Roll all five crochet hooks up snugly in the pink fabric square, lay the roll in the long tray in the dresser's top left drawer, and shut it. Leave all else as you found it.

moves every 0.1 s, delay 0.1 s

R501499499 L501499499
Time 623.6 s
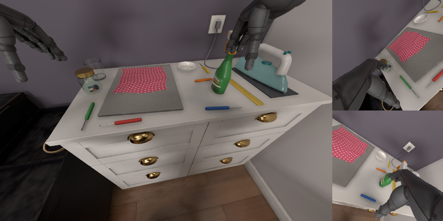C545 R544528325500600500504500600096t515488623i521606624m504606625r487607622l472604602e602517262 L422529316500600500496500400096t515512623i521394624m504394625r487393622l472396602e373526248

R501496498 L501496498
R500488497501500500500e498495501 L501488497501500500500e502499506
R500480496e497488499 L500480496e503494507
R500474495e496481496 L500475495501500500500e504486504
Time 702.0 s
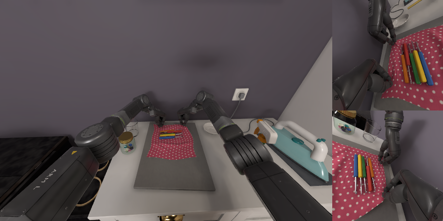C532 R522613388500600500417500555000t515536625i517551625m507545563r490543556l478542551e556574301 L487619391500600500414499449000t516460625i516446626m506456574r490460566l479461560e446567307

L501500498t500494499
L501500498t500493499
Lt500493497i501505498m500500499
Lt500488496i501509497m500500497r500500498l500500498
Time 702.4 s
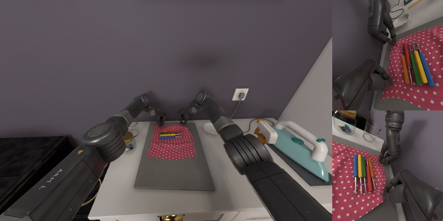C532 R522613388501600500417500555000t515536625i517551625m507545563r490543556l478542551e556574302 L488619392499600500414499449000t515460626i517449625m506456574r490460566l479461560e451566306

Lt501483494i503514494r500500497l501500497
Lm500500497r500500497
Li500513495m500500497r500500497l501499497
Li495510496m500500497r500500497
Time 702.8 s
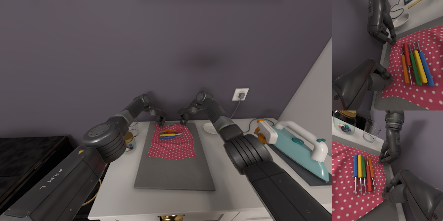C532 R522613388501600500417500555000t515536625i517551625m507545563r490543556l478542551e556574301 L488619392499600499414499449000t513455624i524454624m506456571r490460563l479461557e452566306

Lt504490497m500500497r500500497l500500498
Lm500500497r500500497l500500498e493503500
Lt508489497i501509496m500500497l500500498e493503500
Lm500500497r500499497l500499498e497501500
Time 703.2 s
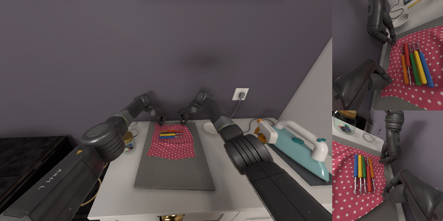C532 R522612388500600500416500555000t515536625i517551625m507545563r490543556l478542551e556574301 L488619391499600499414499449000t508454624i518455624m506456567r490460559l479460554e450566306

L499499497m500500497l500499498e500500498
Lm500500497e502500498
Lm500500497r500499499l500499499
Lm500500498
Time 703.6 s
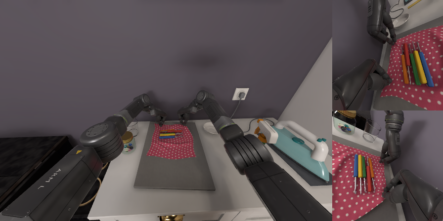C532 R522612388501600500417500555000t515536625i517551625m507545563r490543556l478542551e556574301 L488619391499600499414499449000t508454623i518455624m506455564r490459557l478459552e449566306

Lr499498499
Lm500500499
hold
hold
hold
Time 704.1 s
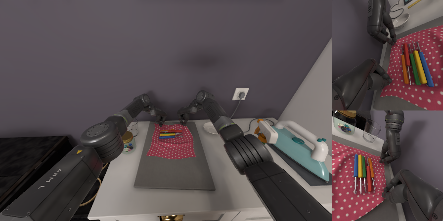C532 R522613388501600500417500555000t515536625i517551625m507545563r490543556l478542551e556574301 L488619391499600499414499449000t508454623i518454624m506455563r490457556l478458551e450566306

hold
hold
hold
hold
hold
hold
hold
hold
Lt508489497
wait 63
L499493497500498500500
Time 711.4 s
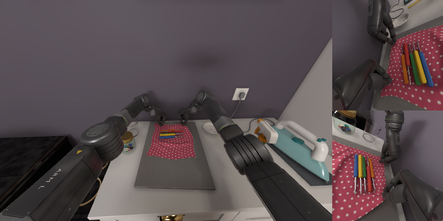C532 R522613388501600500417500555000t515536625i517551625m507545563r490543556l478542551e556574301 L488619391499600499414499449000t508454624i518454624m506455563r490457556l478458551e450566306

L498488497501495500500t508498499i500501499m500501501r500501502l500501501
L496489497501490500500t507513501i498485502m500501504r500501504l501501502
L495494496500486499500t508518501i497476503m500501506r501503507l501502507
L496496496500483499500t507523502i497475502m500501509r500502507
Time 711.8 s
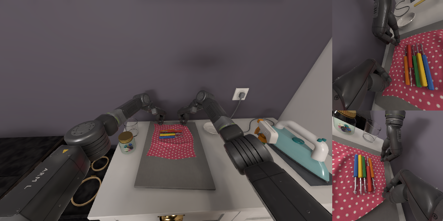C532 R522612388501600500417500555000t515536625i517551625m507545563r490543556l478542551e557574301 L487616391499600500420499440000t510459624i517448624m506456566r490458559l478459553e439565307

L496497496500482500500t502515500m500501506r500501505
L497498497500482500500l500500502
L496498497501482499500m500500502r500500502
L495497498501482499500e491488499
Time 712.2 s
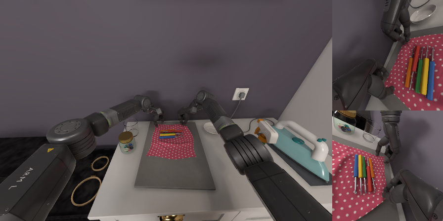C532 R522613388501600500417500555000t515536625i517551625m507545563r490543556l478542551e557574301 L485616390499600500438499421021t515478624i515428626m506457573r490460565l478461559e429563306

L495497497500482500500
L496497497500482500500
L497497498500482499500
L496497498500482499500
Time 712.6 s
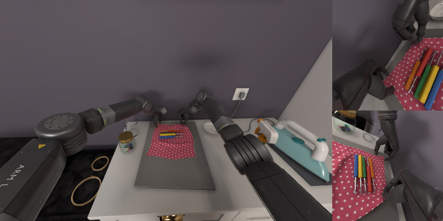C532 R522612388501600500417500555000t515536625i517551625m507545563r490543556l478542551e557574301 L483615390500600501461501408021t515478624i515427626m506457574r490460566l478460559e425557305

L496497497500482500500
L496498497500482500500
L497500498500484500500
L497504499500489500500
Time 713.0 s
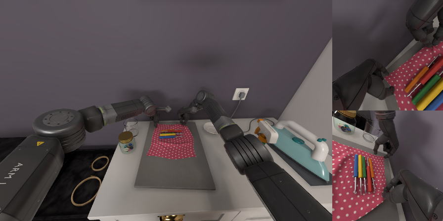C532 R522612388501600500417500555000t515536625i517551625m507545563r490543556l478542551e557574301 L481614389501600501487501401022t515478624i515427626m506457574r490460566l478460559e426554305

L499508498500494500500
L500510498e505503501
L500509498
hold
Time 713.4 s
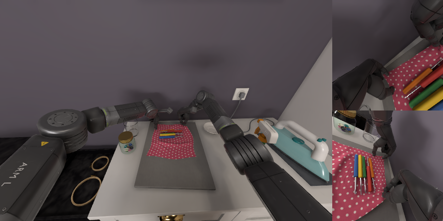C532 R523612388501600500417500555000t515536625i517551625m507545563r490543556l478542551e557574301 L481618389500600501495501400022t515478624i515427626m506457574r490460566l478460559e427554305

L500501499
hold
hold
hold
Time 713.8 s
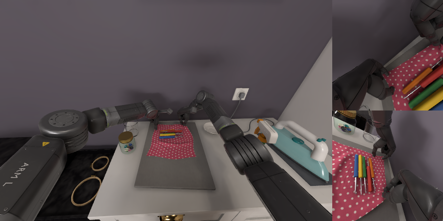C532 R522613388501600500417500555000t515536625i517551625m507545563r490543556l478542551e556574301 L481619389501600501495501400022t515479624i515427626m506457574r490460566l478460559e428555306

hold
L499501497499500500500t500497500i500504499
Lt500495500i500506499
L500501496i500506500
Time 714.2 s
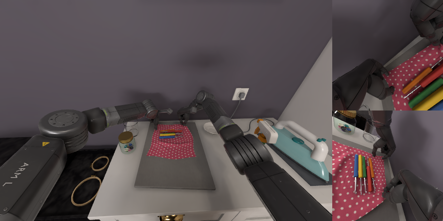C532 R522613388501600500417500555000t515536625i517551625m507545563r490543556l478542551e556574301 L481619389501600500495500400020t515477624i515428625m506457574r490460566l478460559e427555306

L500501496t500496500
L499501496t500496500i500504500
L499501495t500496500i501506500
L499501495t500496500i501507500
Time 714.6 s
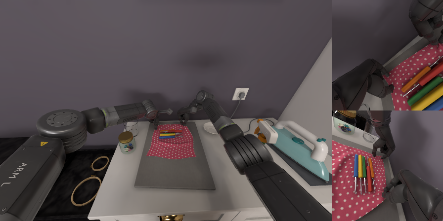C532 R522613388501600500417500555000t515536625i517551625m507545563r490543556l478542551e556574301 L481619388501600500495500400014t515473624i515432626m506457574r490460566l478460559e427554305

L500501495t500496500i501507499
L500501495t500496500i501508499
L500501495t500496500i501508499
L500501495t500496500
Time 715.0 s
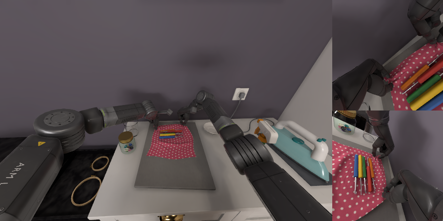C532 R522613388501600500417500555000t515536625i517551625m507545563r490543556l478542551e556574301 L481619387501600500495500400005t515468624i516438626m506457574r490460566l478460559e426554305

L500501495t500496500i500506500
L500501495t500496500
Lt500496500i501507500
L499502497t500495500i501508499
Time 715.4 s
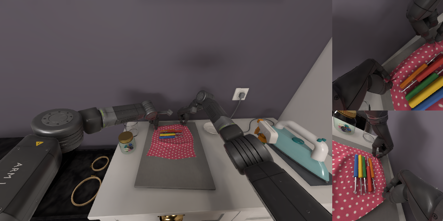C532 R522613388501600500417500555000t515536625i517551625m507545563r490543556l478542551e556574301 L481619386501600500495500400000t515463624i516441627m506457575r490460566l478460559e425554305

L499501497t500495500i502510498
L499500497t500495500i501509498
L500497498t500493499
L500494499
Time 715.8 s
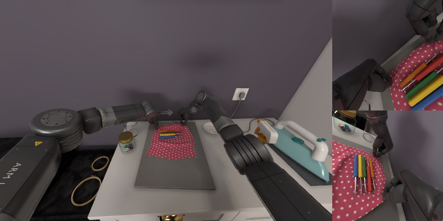C532 R522613388501600500417500555000t515536625i517551625m507545563r490543556l478542551e556574301 L481619385501600500495500400000t515460625i517450625m506457575r490460566l478460559e424553305

L500490499t500493499
L500488498t501495498
L500488497t501491496i501508497m500500498r500499498l501500499
L500490498t501486494i502513495m500500497r500500497l501500497
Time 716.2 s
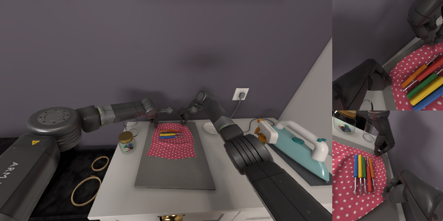C532 R522612388501600500417500555000t515536625i517551625m507545563r490543556l478542551e556574301 L480615385500600500495500400000t515459625i516448626m506457574r490460566l478460559e424552305

L500492498i502513495m500500497r500500497
L500495498m500500497r500500497l500500498
L500497499t502487496m500500497r500500497l500500498
Lm500500497r500500497l500500498
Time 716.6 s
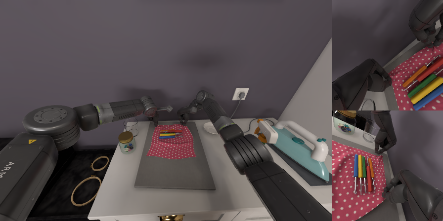C532 R522613388501600500417500555000t515536625i517551625m507545563r490543556l478542551e557574301 L480613385501600500495500400000t514458624i517449625m506456570r490460562l479460556e423551304

Lt502494498i501505498m500500497r500500497l501499498
Lt501495498m500500497r500499498l500499498
Lt501495498i501504499l500499499
Lt501498498i501502499m500499500r500499500
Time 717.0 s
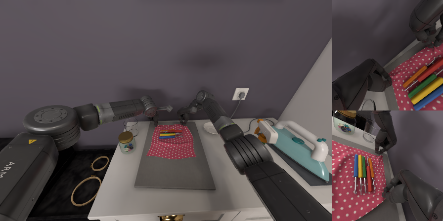C532 R522613388501600500417500555000t515536625i517551625m507545563r490543556l478542551e557574301 L480613385501600500495500400000t514459625i517448626m506456567r490460559l479459553e423551304

Lt501507500i500494501m500500503r500500503l501501502
Lt500517500i498483500m500500506r500501504l500501503
Lt500518500i498478500m500500506r500502504
Lt500513500m500500505r500501503
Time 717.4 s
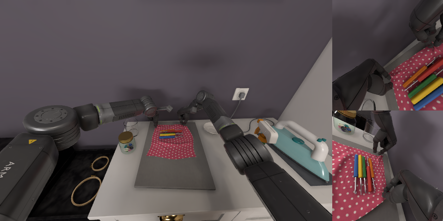C532 R522613388501600500417500555000t515536625i517551625m507545563r490543556l478542551e557574301 L480613385501600500495500400007t515470624i516439627m506456571r490460562l479460556e423551304

Li499493499m500500502r500500502l500500502
Lt500501500m500500501
Lr500499501l500500502
Lr500499501
Ll500500501
Lr500500501
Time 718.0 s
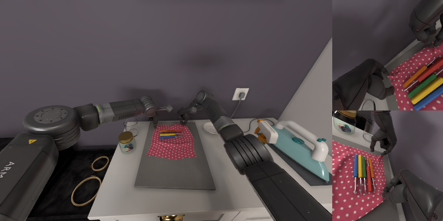C532 R522613388501600500417500555000t515536625i517551625m507545563r490543556l478542551e557574301 L480613385501600500495500400021t515478624i515428625m507456574r490460565l478460559e423551304

hold
L501501500l501501501
L501504503500499501500
L501507505500498501500
L501507505500498500500
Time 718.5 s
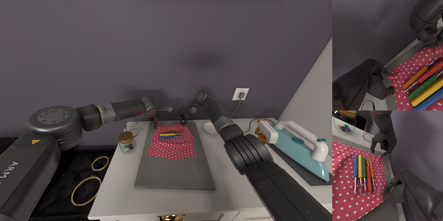C532 R522613388501600500417500555000t515536625i517551625m507545563r490543556l478542551e557574301 L481614386500600500496500400021t515478624i515428625m507456574r490460566l479461560e425551305

L500507503500498500500
L500506501
L500507499t500499500e505502501
L500506499
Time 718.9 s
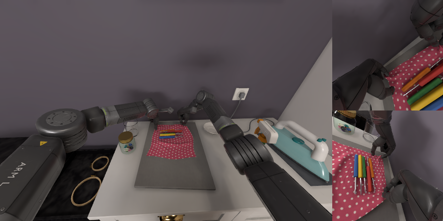C532 R522613388501600500417500555000t515536625i517551625m507545563r490543556l478542551e556574301 L481617387500600499498499400021t515478624i515428625m507456574r490460566l479461560e427554305

L500503499
L500502499
Li500501500
hold
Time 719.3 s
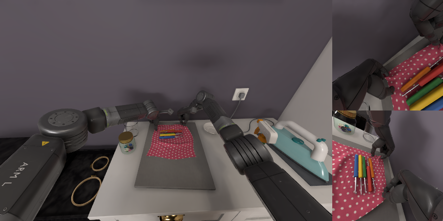C532 R522613388501600500417500555000t515536625i517551625m507545563r490543556l478542551e556574302 L481619388500600500498500400020t515478624i515428625m507456574r490460566l479461560e428554306

hold
L500502498t500495500i500504500
L500502497
L500503496t500495500i500505500
Lt500494500i500506500
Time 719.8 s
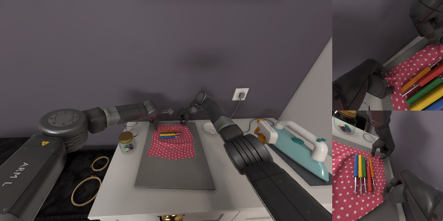C532 R522613388501600500417500555000t515536625i517551625m507545563r490543556l478542551e556574302 L481619388500600500498500400018t515476625i515429625m507456574r490460566l479461560e428554306

L499503496
Lt501494500i501507500
L499503496t501496499i501507499
Lt501489497i502514496m500500498r500499498l500499498
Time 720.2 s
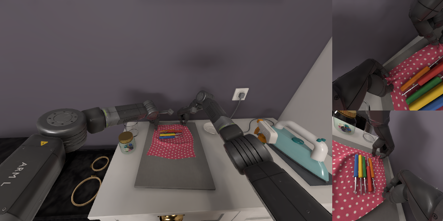C532 R522613388501600500417500555000t515536625i517551625m507545563r490543556l478542551e556574302 L481619388500600500498500400012t515471625i514431626m507456574r490460566l479461560e427554306

L500503496t501484495i503520494m500500497r500500497l500500497
Lt501485495i503518494m500500497l501500497
Li501509497m500500497r500500497l501500497
Lt501492497m500500497r500500497
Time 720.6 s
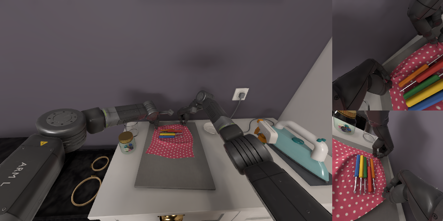C532 R522613388501600500417500555000t515536625i517551625m507545563r490543556l478542551e556574302 L481620387500600500498500400000t516461622i517445623m507456571r490460564l479461557e427554306

Lt501493498i501506498m500500497r500500497l500500498
Lt501495499i501504499m500500497r500500497l500500498
Lt500498500i500502500m500500497l500500498
Lt500497499i500503499m500500497r499499497l500499498
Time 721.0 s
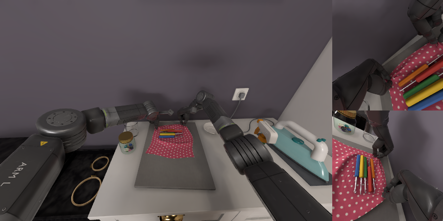C532 R522613388501600500417500555000t515536625i517551625m507545563r490543556l478542551e556574302 L481620387500600500498500400000t516460622i517445623m507456568r491460560l479461554e427554306

Lt501494498i501506498m500500497
Lt501493498l500499499
Lm500499498r500499499l500499499
Li501506498
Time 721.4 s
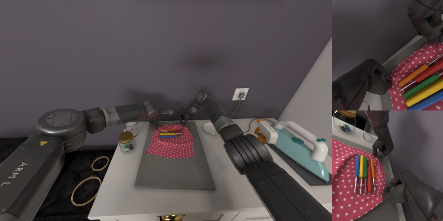C532 R522613388501600500417500555000t515536625i517551625m507545563r490543556l478542551e556574302 L481620387500600500498500400000t516461623i517445623m507456564r490459557l479459552e427554306

Lr500499499l500499499
Lr500499499
L500499498i501507498
L500497498r500498499
L500494499t500492498
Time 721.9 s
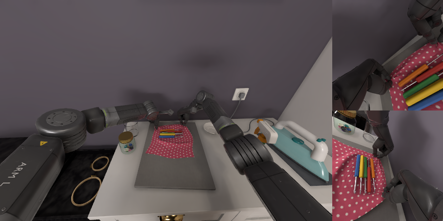C532 R522613388501600500417500555000t515536625i517551625m507545563r490543556l478542551e556574301 L481619387500600500498500400000t516460623i517445624m507455563r490458556l478458551e427554305

L500490499
L499488498i501508497
L499488497t500491497
L500489498
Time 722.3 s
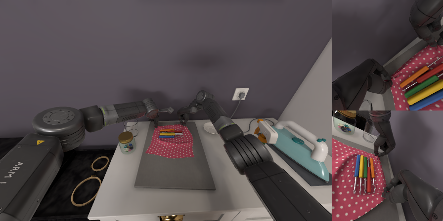C532 R522613388501600500416500555000t515536625i517551625m507545563r490543556l478542551e556574301 L481616386500600499498499400000t516460623i516445624m507455563r490457556l478458551e426552305

L501491498
L501494498
hold
hold
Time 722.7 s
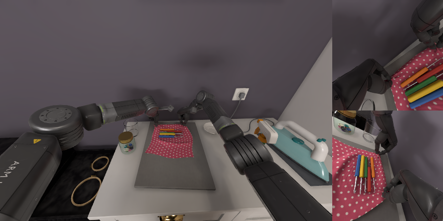C532 R522613388501600500417500555000t515536625i517551625m507545563r490543556l478542551e556574301 L481613386500600499498499400000t516460623i516445624m507455563r490457556l478458551e426551305

hold
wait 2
L500499500
hold
hold
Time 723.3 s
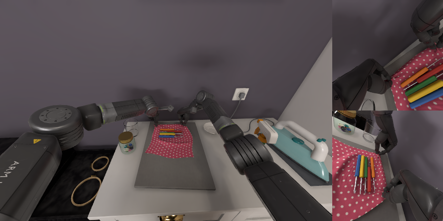C532 R522613388501600500417500555000t515536625i517551625m507545563r490543556l478542551e556574301 L481613386500600499498499400000t516460623i516445624m507455563r490457556l478458551e426551305

hold
R501498496 L499498498
R504492489 L495492492
R508487481 L492485485
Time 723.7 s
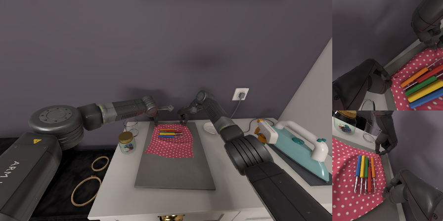C532 R523612387501600500417500555000t515536625i517551625m507545563r490543556l478542551e557575301 L481613386500600499498499400000t516460623i516445624m507455563r490457556l478458551e426551305

R506484474 L493482479
R503485471 L497483476e485485493
R501490469 L498490473e485488493
R501497468 L498497471e486492494
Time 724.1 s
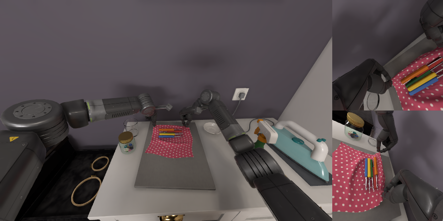C532 R524606377501600501417500555000t515537625i517551625m507545563r490543556l478542551e567585298 L479606377500600500498500400000t516460623i516445624m507455563r490457556l478458551e418545302

R500506469 L498506473e487498495
R500511471 L499512475e489501496
R500517474 L499518479e494505499
R500521478 L499521483e496507500
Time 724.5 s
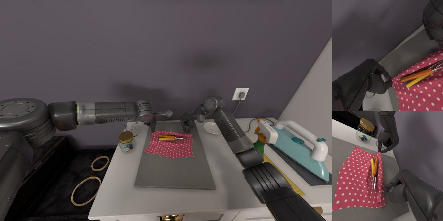C532 R524609364501600501417500555000t514537625i517551625m507545563r490543556l478542551e574596292 L478610366500600500498500400000t516460623i516445624m507455563r490457556l478458551e412543300

R501520487 L499518490
R501516495 L499514496
R501509499 L499508499
hold
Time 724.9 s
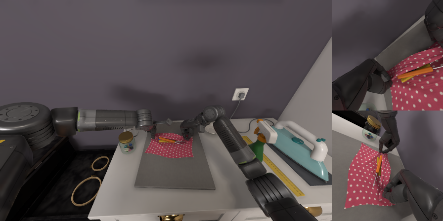C532 R524617360500600501417500555000t514537625i517551625m507545563r490543556l478542551e576603287 L478617363500600500498500400000t516460623i516445624m507455563r490457556l478458551e411546300

hold
hold
hold
hold
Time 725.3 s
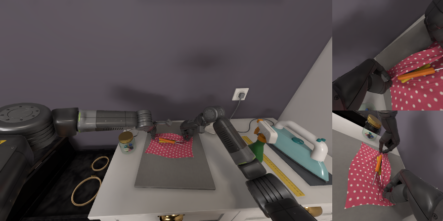C532 R524617360500600500417500555000t514537625i517551625m507545563r490543556l478542551e576603287 L478617363500600500498500400000t516460623i516445624m507455563r490457556l478458551e411546300

hold
hold
R501498500 L499497500e497508500
R501491499e500491499 L500490499501500500500e492527499
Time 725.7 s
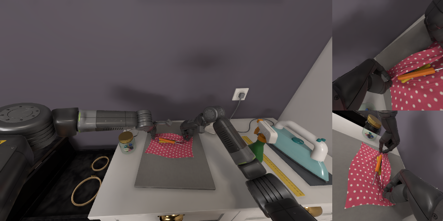C532 R524617360500600500417500555000t514537625i517551625m507545563r490543556l478542551e576603287 L478617363500600500498500400000t516460623i516445624m507455563r490457556l478458551e411547300

R501483499501500500500e500481498 L500482499e491541496
R501478499e498475497 L498478499e497542493
R500482499e496476497 L498482500e504540492
R500491500499499500500e496485498 L499492500e510542492
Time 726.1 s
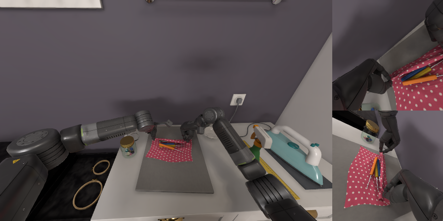C530 R525617363500600501417500555000t514538625i517551625m507545563r490543556l478542551e577604290 L479617366500600500498500400000t516460623i516445624m507455563r490457556l478458551e408567302

Le511538494
R501501500 L499502500
L500499500500500500500
hold
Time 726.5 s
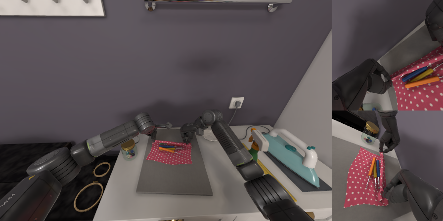C530 R525619365500600500416500554000t514538625i517551625m507545563r490543556l478542551e576603290 L478619368500600500498500400000t516460623i516445624m507455563r490457556l478458551e411584301

hold
hold
hold
hold
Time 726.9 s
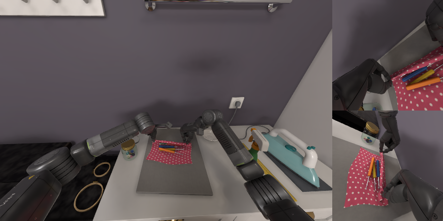C530 R525619365500600500416500554000t514538625i517551625m507545563r490543556l478542551e576603290 L478619368500600500498500400000t516460623i516445624m507455563r490457556l478458551e412583301

hold
hold
hold
hold
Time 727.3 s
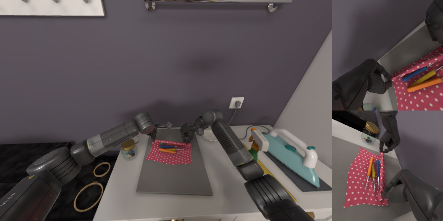C530 R525619365500600500416500554000t514538625i517551625m507545563r490543556l478542551e576603290 L478619368500600500498500400000t516460623i516445624m507455563r490457556l478458551e412583301

hold
hold
hold
hold
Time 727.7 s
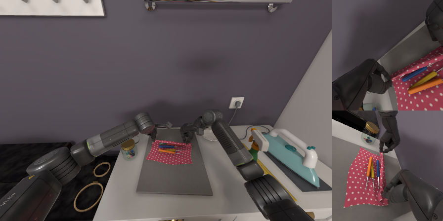C530 R525619365500600500416500554000t514538625i517551625m507545563r490543556l478542551e576603290 L478619368500600500498500400000t516460623i516445624m507455563r490457556l478458551e412583301

hold
hold
hold
hold
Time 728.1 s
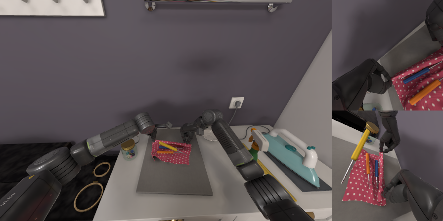C530 R525619365500600500416500554000t514538625i517551625m507545563r490543556l478542551e576603290 L478619368500600500498500400000t516460623i516445624m507455563r490457556l478458551e412583301

hold
hold
hold
R501495508 L499496508
